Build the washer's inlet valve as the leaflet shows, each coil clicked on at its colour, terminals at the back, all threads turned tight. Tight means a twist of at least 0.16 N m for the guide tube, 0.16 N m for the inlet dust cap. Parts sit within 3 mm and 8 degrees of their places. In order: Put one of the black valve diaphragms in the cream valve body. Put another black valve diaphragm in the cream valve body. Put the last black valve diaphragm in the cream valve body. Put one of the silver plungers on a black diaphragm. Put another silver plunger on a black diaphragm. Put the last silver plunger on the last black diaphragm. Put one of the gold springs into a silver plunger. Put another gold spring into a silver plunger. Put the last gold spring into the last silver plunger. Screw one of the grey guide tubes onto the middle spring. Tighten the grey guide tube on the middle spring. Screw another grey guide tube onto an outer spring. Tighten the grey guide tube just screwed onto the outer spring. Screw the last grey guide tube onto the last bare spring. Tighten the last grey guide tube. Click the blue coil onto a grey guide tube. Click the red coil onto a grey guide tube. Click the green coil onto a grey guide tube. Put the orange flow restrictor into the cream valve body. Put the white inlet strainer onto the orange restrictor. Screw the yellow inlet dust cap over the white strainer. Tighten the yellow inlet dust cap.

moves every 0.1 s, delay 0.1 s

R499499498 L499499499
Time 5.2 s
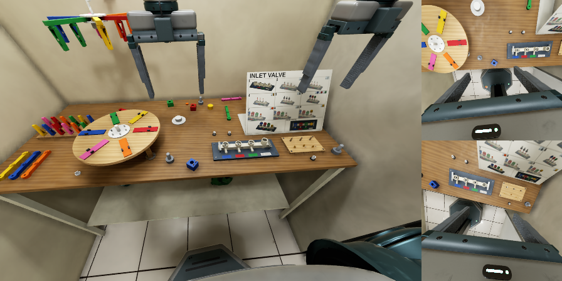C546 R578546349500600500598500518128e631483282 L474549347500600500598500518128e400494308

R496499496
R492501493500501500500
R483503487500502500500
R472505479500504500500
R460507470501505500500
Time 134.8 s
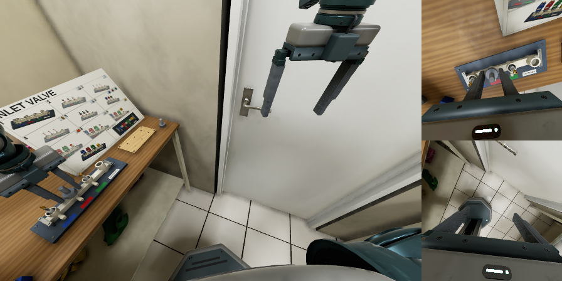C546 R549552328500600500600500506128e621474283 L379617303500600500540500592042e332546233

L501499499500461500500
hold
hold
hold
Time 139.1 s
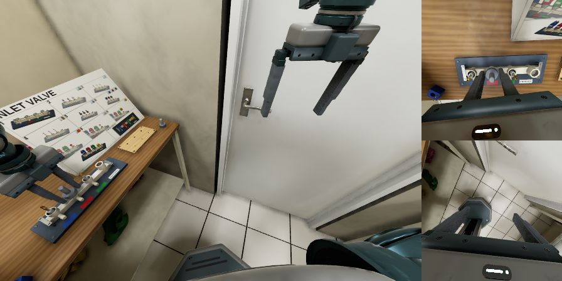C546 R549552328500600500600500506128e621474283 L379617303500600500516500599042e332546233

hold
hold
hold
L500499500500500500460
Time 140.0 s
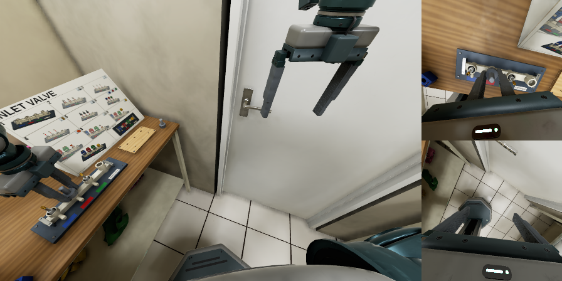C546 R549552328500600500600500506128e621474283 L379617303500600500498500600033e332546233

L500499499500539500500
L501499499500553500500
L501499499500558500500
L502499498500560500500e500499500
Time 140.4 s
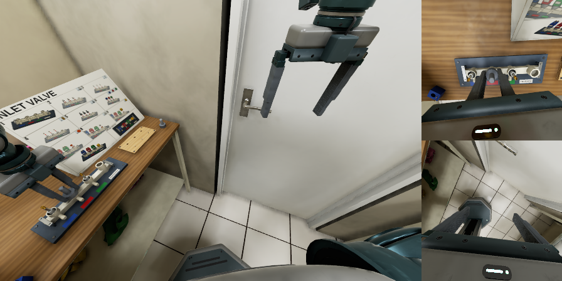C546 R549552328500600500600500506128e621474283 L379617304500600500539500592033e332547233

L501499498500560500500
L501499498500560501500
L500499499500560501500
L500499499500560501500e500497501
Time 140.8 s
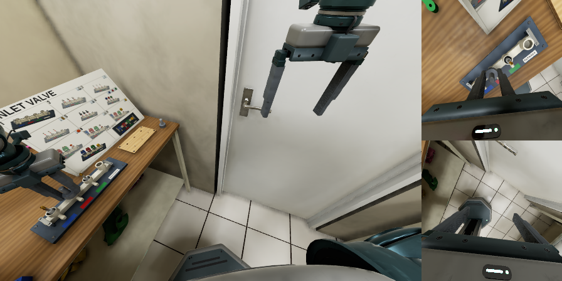C546 R549552328500600500600500506128e621474283 L379617303500600500590500545033e332546233

L500499499500556500500
L500499499500541500490
L500499499500523500490
L500499499500509501490
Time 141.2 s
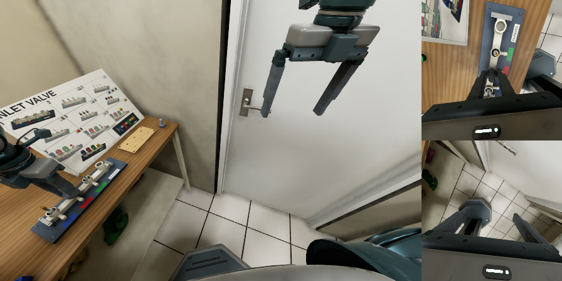C546 R549552328500600500600500506128e621474283 L379617303500600500600500492033e332546232

hold
hold
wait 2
L500499499500500500510
hold
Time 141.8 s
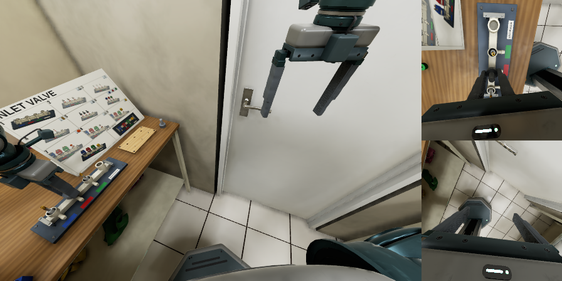C546 R549552328500600500600500506128e621474283 L379617303500600500599500484032e332546233

hold
hold
hold
hold
L501499499500480500500
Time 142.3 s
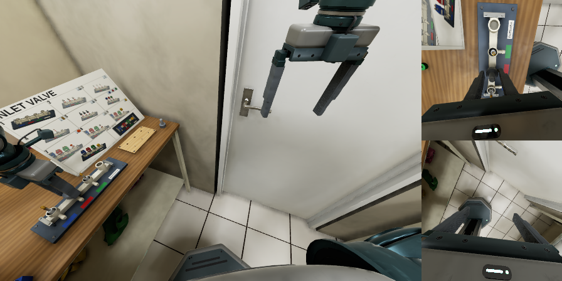C546 R549552328500600500600500506128e621474283 L379617303500600500599500484042e332546232

L501499499500461500500
L501499499500447500500
L501499500500443500500
L501499499500442500500e500498501
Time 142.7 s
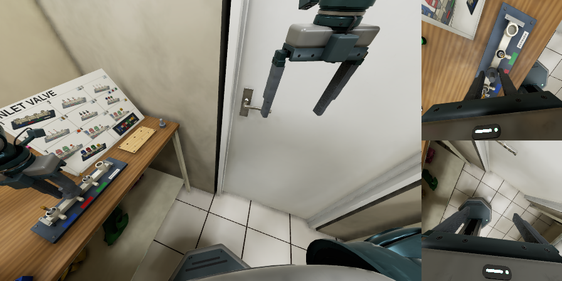C546 R549552328500600500600500506128e621474283 L379617303500600500593500536042e332547233

L500499499500442500500
L500498499500442500500
L501499499500442500500
L501499499500441500500
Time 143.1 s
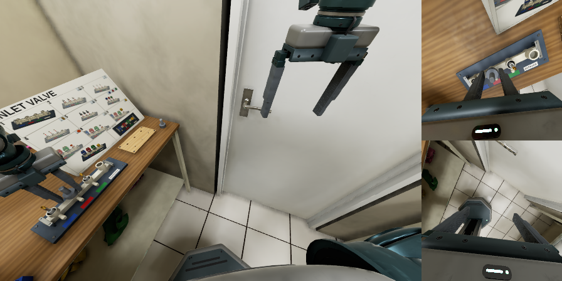C546 R549552328500600500600500506128e621474283 L379617303500600500555500583042e332546233

L501499499500445500500
L501499500500461500500e500497501
hold
hold
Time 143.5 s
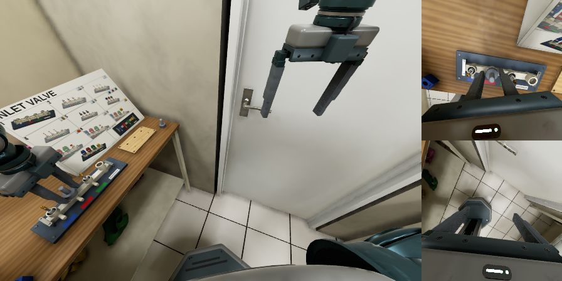C546 R549552328500600500600500506128e621474283 L379617303500600500499500600042e332546233

hold
hold
L500499499500500500460
L500499499500500500460
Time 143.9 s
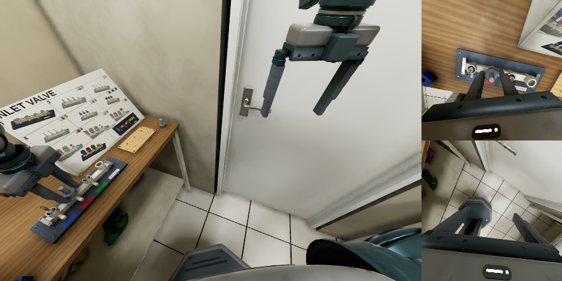C546 R549552328500600500600500506128e621474283 L379617303500600500498500600033e332546233

L501499499500500500490
L501499499500500500490
L501499499500503500490
L501499499500519500500
L501499499500538500500
L500499499500553500500
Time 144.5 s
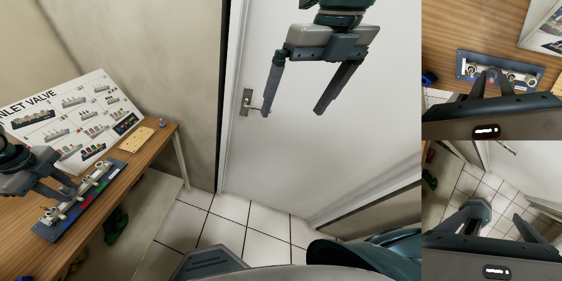C546 R549552328500600500600500506128e621474283 L379617303500600500503500600033e332546233

L500499499500557500500
L501499499500560500500e500498501
L501499498500560501500
L501499498500560501500
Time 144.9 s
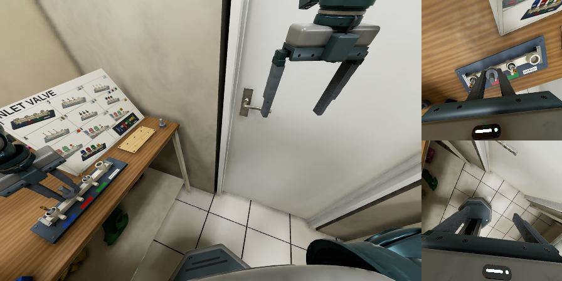C546 R549552328500600500600500506128e621474283 L379617303500600500568500573034e332546233

L500499499500560501500
L500499499500560500500
L500499499500556500500
L500499498500541500500
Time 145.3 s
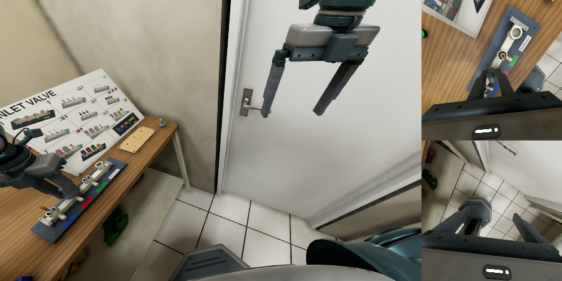C546 R549552328500600500600500506128e621474283 L379617304500600500599500513034e332547233

L500499499500523501500
hold
hold
hold
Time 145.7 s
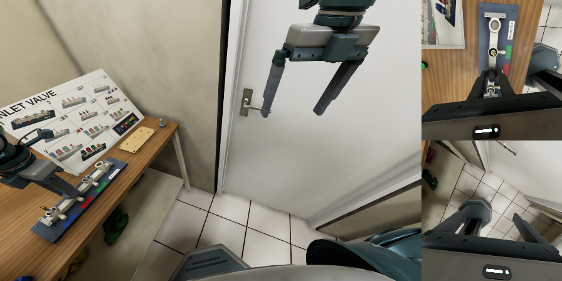C546 R549552328500600500600500506128e621474283 L379617303500600500599500486032e332547233

L500499499500500500510
hold
hold
hold
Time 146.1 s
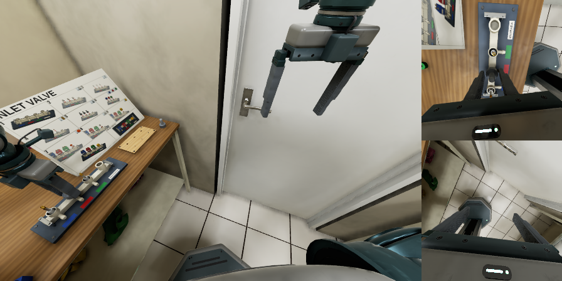C546 R549552328500600500600500506128e621474283 L379617303500600500599500485042e332547233

hold
hold
L501499499500481500500e501495502
L501499499500462500500
L501498500500447500500
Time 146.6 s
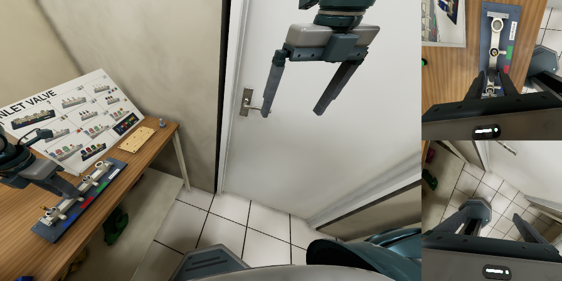C546 R549552328500600500600500506128e621474283 L379617303500600500600500496042e332546233

L501499499500443500500
L501499499500442500500
L500499499500442500500
L500499499500443500500
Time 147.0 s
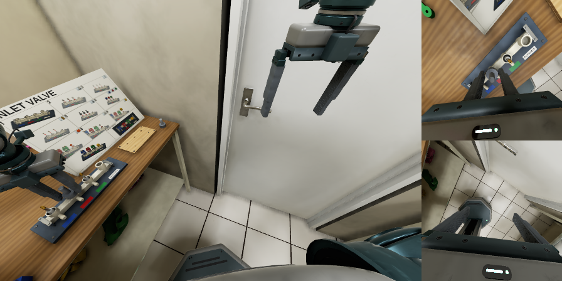C546 R549552328500600500600500506128e621474283 L379617303500600500580500560042e332546233

L501499499500443500500e500496500
L501499499500442500500
L501499500501445500500
L501499500501461500500
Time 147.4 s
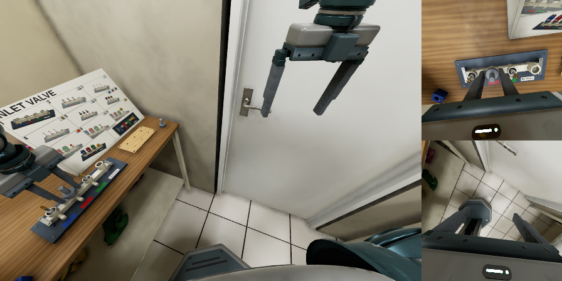C546 R549552328500600500600500506128e621474283 L379617303500600500515500599042e332545233

hold
L501499499500494500500
hold
hold
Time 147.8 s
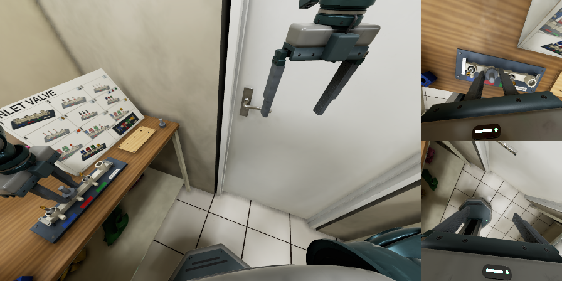C546 R549552328500600500600500506128e621474283 L379617303500600500498500600042e332546233

L501499499500500500460
L500499499500500500460
L500499499500500500467
hold
L501499499500503500500
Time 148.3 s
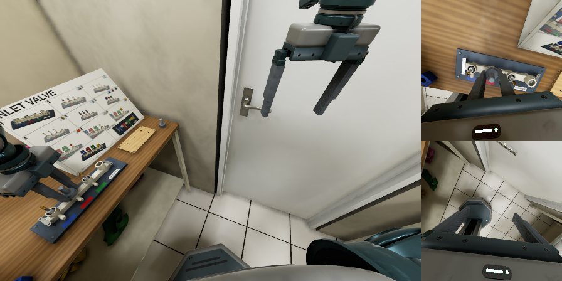C546 R549552328500600500600500506128e621474283 L379617303500600500498500600033e332546233

L501499499500519500500
L501499499500539500500
L501499499500553500500
L501499499500558501500
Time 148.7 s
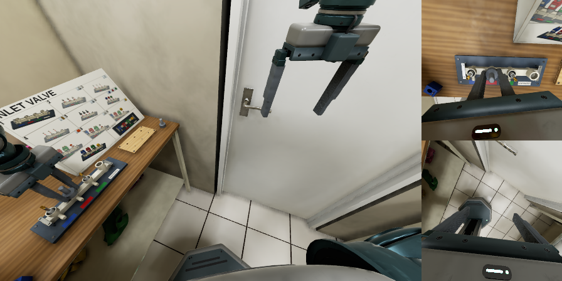C546 R549552328500600500600500506128e621474283 L379617303500600500532500595033e332546233

L501499499500560501500
L500499499500560501500e500497501
L500499499500560500500
L500499499500560500500
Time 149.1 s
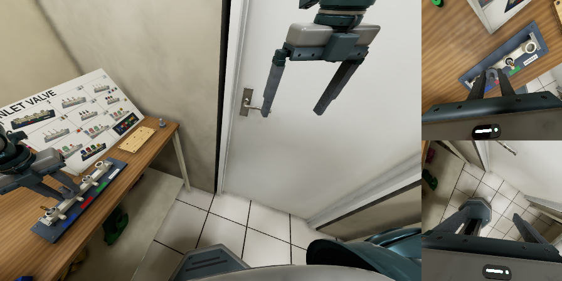C546 R549552328500600500600500506128e621474283 L379617304500600500585500553033e332546233

L501499498500560500500
L500499498500556500500
L500499499500541501500
hold
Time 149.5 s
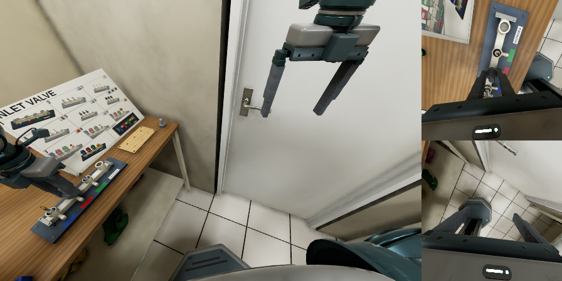C546 R549552328500600500600500506128e621474283 L379617303500600500600500497034e332546233

L500499499500508501500
hold
hold
L500499499500500500510
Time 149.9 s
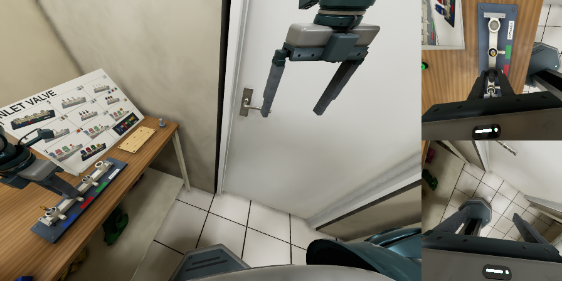C546 R549552328500600500600500506128e621474283 L379617303500600500599500485032e332546233

hold
hold
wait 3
L501493499
L501486499
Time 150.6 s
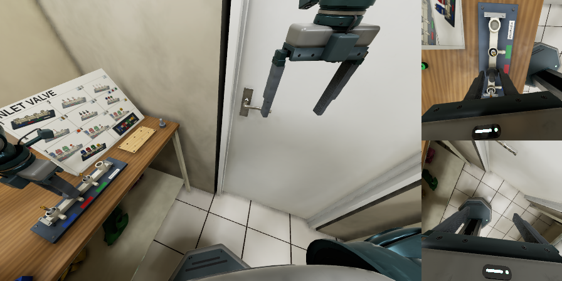C546 R549552328500600500600500506128e621474283 L379617303500600500599500485042e332546233

L501474499
L501464500e501488502
L503460503500496500500
L505461508500488500508
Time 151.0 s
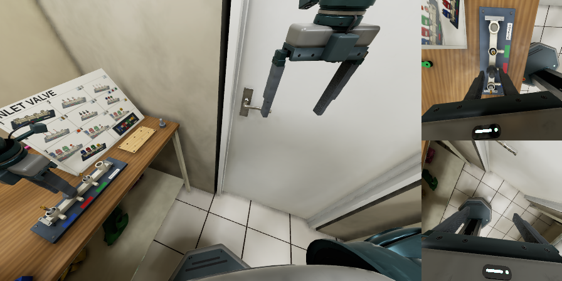C546 R549552328500600500600500506128e621474283 L379608304500600501599500485042e332543233

L510469517499473500500
L515476527499457500500
L519485534500447500500e509478542
L520491536500443500500e512478544
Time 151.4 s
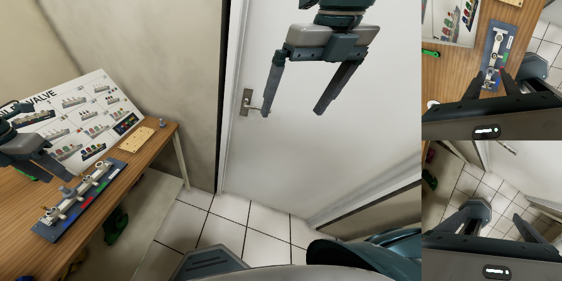C546 R549552328500600500600500506128e621474283 L382598310500600500598500521050e334537244

L520495536501441500500e513481542
L520496536501441500500e514483541
L520498536501441500500e515484540
L519499536501441500500e516485539
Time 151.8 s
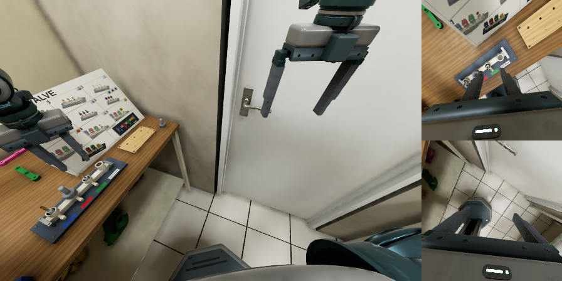C546 R549552328500600500600500506128e621474283 L389596323500600500561500579050e338530258

L520499537501441500500e517486538
L519500536501441500500e519487538
L520500536501441500500e520488537
L519500536501441500500e521489536
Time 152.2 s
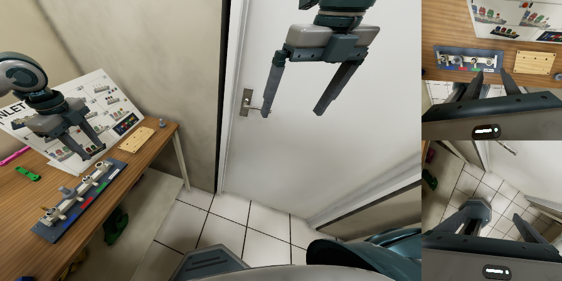C546 R549552328500600500600500506128e621474283 L396596336500600500495500600050e345526271

L520500536501441500500e522490535
L519501536501441500500e524490535
L519501536501441500500e525490534
L519501536501441500500e526490533
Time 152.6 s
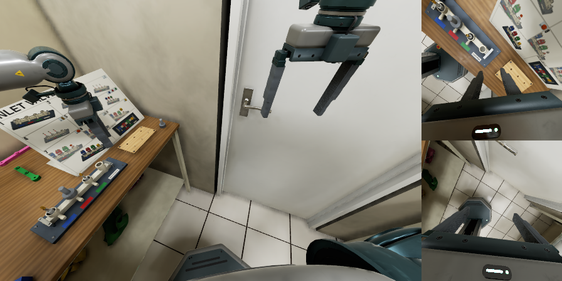C546 R549552328500600500600500506128e621474283 L402597349500600499431500572050e353522283

L519501536501441500500e527491532
L520501536501441500500e529492532
L519500536501441500500e530493531
L519500536501441500500e531493530
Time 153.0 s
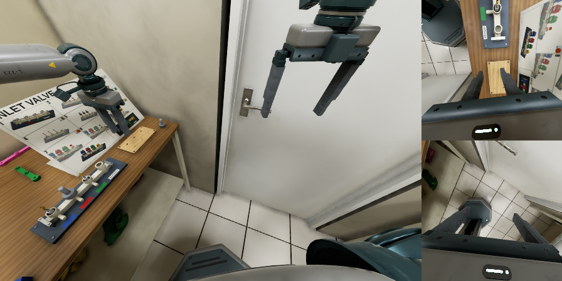C546 R549552328500600500600500506128e621474283 L409597362500600499400500509050e363518294

L519500536501441500500
L519501536501441501500
L519502536501441501500
L519502536501441500500
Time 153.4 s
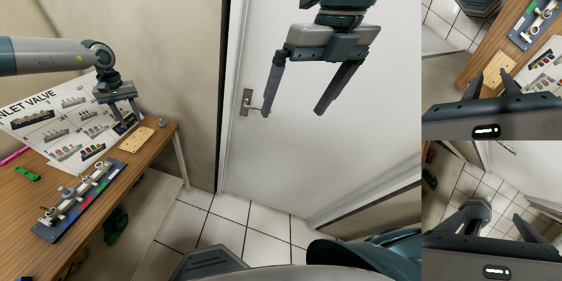C546 R549552327500600500600500506128e621474283 L415598375500600499419500442050e374517304

L519503536501441500500
L519503536501441500500e541501528
L519504536501441500500e543502527
L519505536501442500500
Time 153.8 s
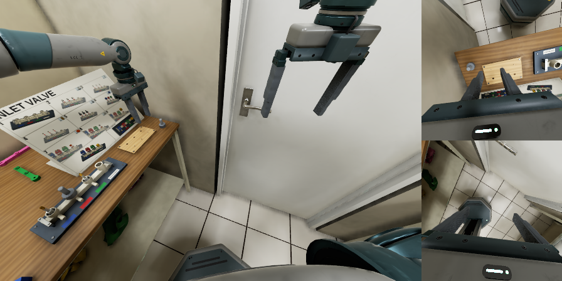C546 R549552327500600500600500506128e621474282 L422599388500600499476499403050e387517313

L518508536501442501500
L518512534501444501500
L515519529501453500500
L512523522501464500500
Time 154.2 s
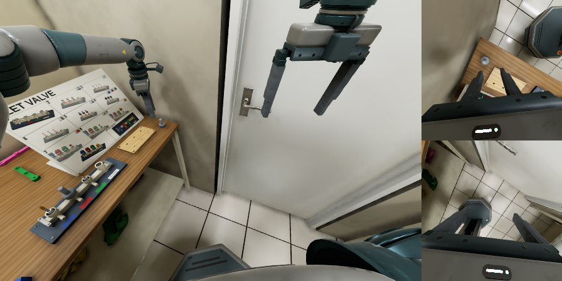C546 R549552327500600500600500506128e621474282 L428603400500600499544500410050e402521322

L506523512501479500500
L502518505
hold
L499504499
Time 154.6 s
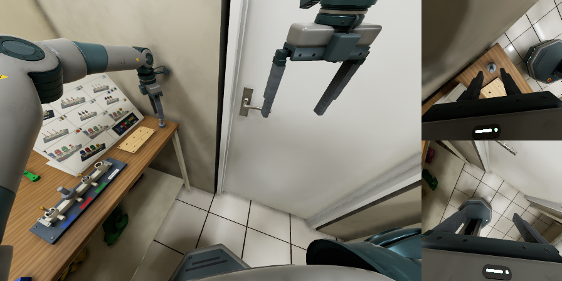C546 R549552327500600500600500506128e621474282 L431610405500600500565500424050e406526325

hold
hold
hold
hold
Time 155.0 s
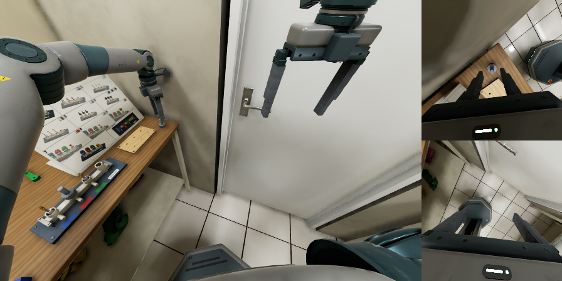C546 R549552327500600500600500506128e621474282 L431611405500600500565500424050e406526325

hold
L499499498
L499499497
hold
L499499498
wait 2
L499503499
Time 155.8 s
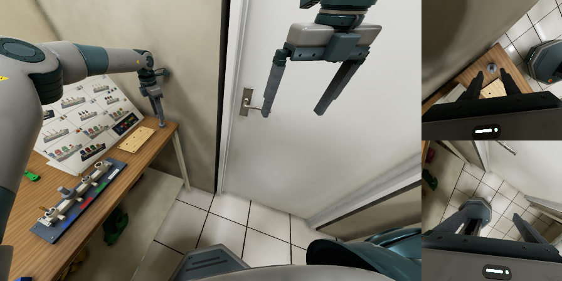C546 R549552327500600500600500506128e621474282 L430611405500600500564501424050e406526325

L499509499
L499519498
L499527498
L499530499
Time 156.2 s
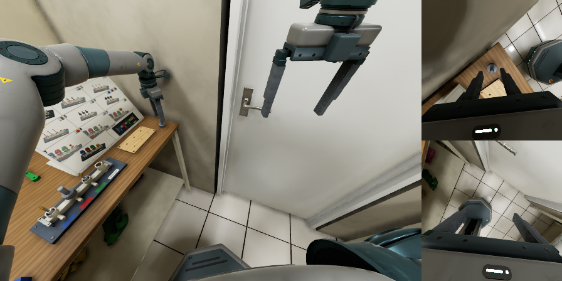C546 R549552327500600500600500506128e621474282 L430615405500600500564500424050e405529325

L499529499
L500522499
L500514498
L500507498
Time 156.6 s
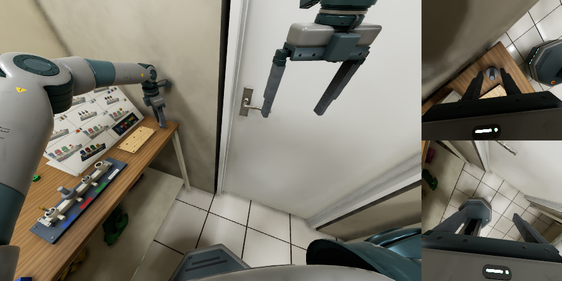C546 R549552327500600500600500506128e621474282 L430624405500600500565500424050e405533326

hold
hold
L499499499500500500460
L499499499500500500460
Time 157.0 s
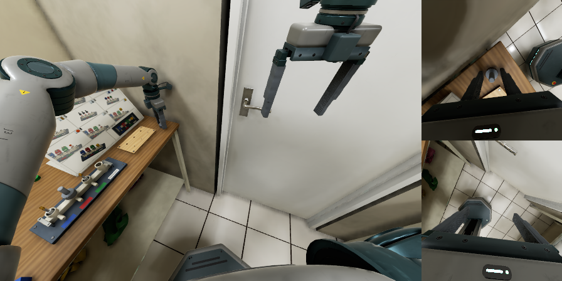C546 R549552327500600500600500506128e621474282 L430626405500600500565501424047e405534326

L500499499500500500467
hold
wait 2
L499494499
L500487498
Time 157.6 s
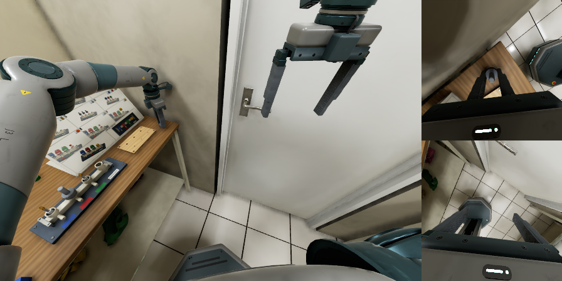C546 R549552327500600500600500506128e621474282 L430626405499600500565500424032e406534326

L504476494500501500500
L511468487500503500500
L522462476500506500500
L531458465500509500500
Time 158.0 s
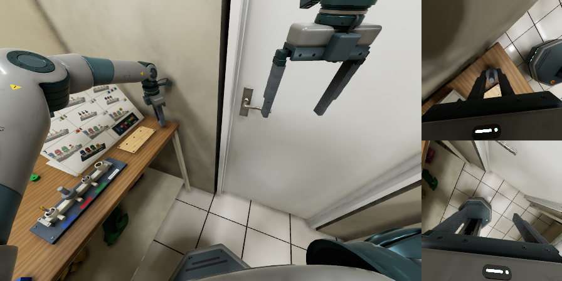C546 R549552327500600500600500506128e621474282 L433618403499600500563501422032e404526324

L539458457499512499500
L542461454499513499500e500459485
L540466456499512499500e503465487
L536471462499511500500
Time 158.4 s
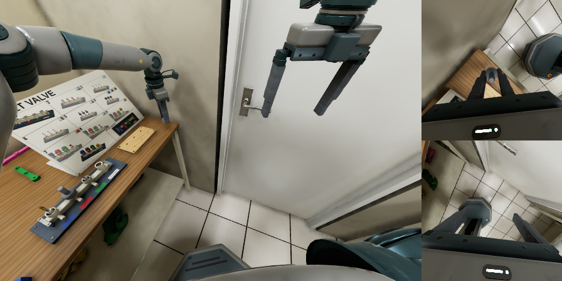C546 R549552327500600500600500506128e621474282 L446605389500600501552501414032e403511318

L527478471499508500500
L518485480499506500500
L508492489
hold
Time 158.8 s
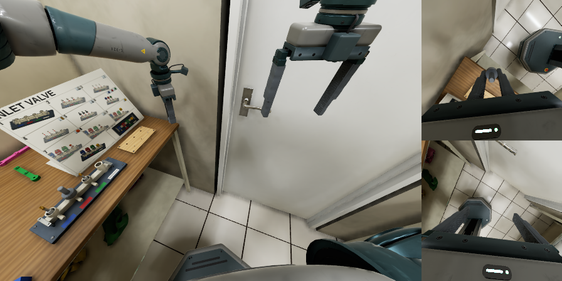C546 R549552327500600500600500506128e621474283 L455597380499600500543501410032e404505316

hold
L500499498
hold
hold
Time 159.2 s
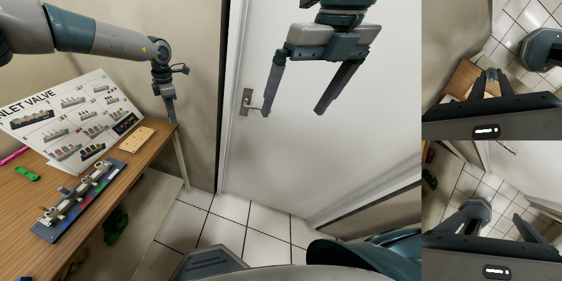C546 R549552327500600500600500506128e621474282 L456597379499600500543500410032e404505316

B498502507
B494506521
B489510536
B485514548
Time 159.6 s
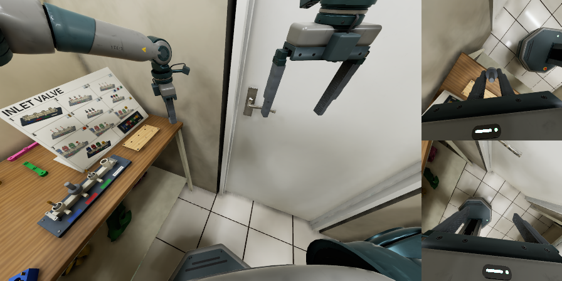C546 R549552327500600500600500506128e620474282 L455597379499600500543500410032e403505315

B482517559
B479519567
B478520572
B478520573
